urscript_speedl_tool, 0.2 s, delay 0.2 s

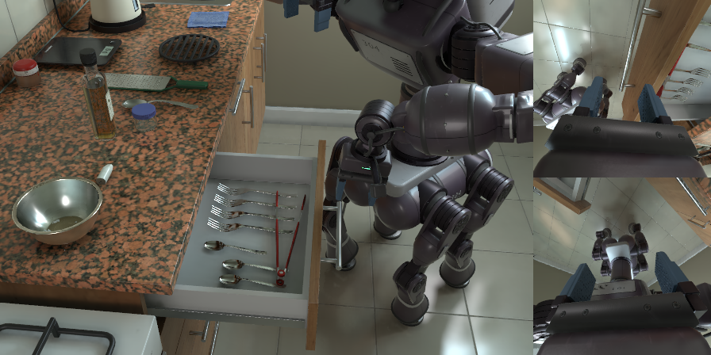R 86 523 1250, 0 100 0, -63 0 78, 94. L 174 739 872, -14 99 2, -98 -14 11, 56. Camera 880, -1 62 78, 100 1 0

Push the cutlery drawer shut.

speedl(in_tool([0.000, 0.001, 0.000, 0.00, 0.00, 0.00]), a=5) # right
rq_move(0) # right
speedl(in_tool([-0.006, -0.051, 0.198, 0.00, 0.00, 0.00]), a=5) # left
rq_move(102) # left
